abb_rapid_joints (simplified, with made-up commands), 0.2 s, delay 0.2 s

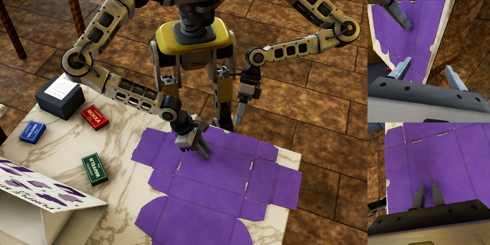R joints 65 46 -95 106 -121 38 10, 450 -84 19, 32 49 -81, 85 -53 1, 19. L joints 63 42 -103 131 -162 67 -17, 361 58 49, 52 -32 -79, -67 41 -61, 85. Torso joints 423. Base. Camera 1032 -309 987, -59 15 -80, 23 97 2
T_ROB_R: MoveAbsJ [64.7,46.1,-95.3,105.7,-120.8,37.7,9.7], v10, fine, tool0;
T_ROB_R: g_MoveTo 18.8;
T_ROB_L: MoveAbsJ [63.2,42.4,-102.6,131.4,-161.9,66.5,-17.2], v10, fine, tool0;
T_ROB_L: g_MoveTo 85.0;
Set_torso [423.5];
Set_base [0.0,0.0,0.0];

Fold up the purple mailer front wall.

T_ROB_R: MoveAbsJ [61.8,45.1,-94.9,109.0,-127.1,39.8,15.7], v150, fine, tool0;
T_ROB_R: g_MoveTo 20.3;
T_ROB_L: MoveAbsJ [63.3,42.5,-102.5,131.4,-161.7,66.4,-17.2], v10, fine, tool0;
Set_base [-0.1,0.0,0.0];
